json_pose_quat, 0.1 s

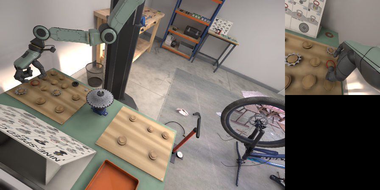R 169 -610 28, 20 7 -98, 44 -90 2, 25, tips 22 26 129, 22 87 130, 8 52 90, -13 48 80. Base. Camera 900 -448 637, -55 48 -68, 43 87 26
{"arm": {"position": [0.169, -0.610, 0.028], "rotation": [0.014, -0.968, -0.225, -0.107], "gripper": 0.025, "thumb": [0.022, 0.026, 0.129], "index": [0.022, 0.087, 0.130], "middle": [0.008, 0.052, 0.090], "ring": [-0.013, 0.048, 0.080]}, "base": [0.000, 0.000, 0.000]}

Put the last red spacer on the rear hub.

{"arm": {"position": [0.169, -0.610, 0.021], "rotation": [0.012, -0.969, -0.224, -0.105], "thumb": [0.022, 0.025, 0.129], "middle": [0.008, 0.052, 0.089], "ring": [-0.013, 0.048, 0.081]}}
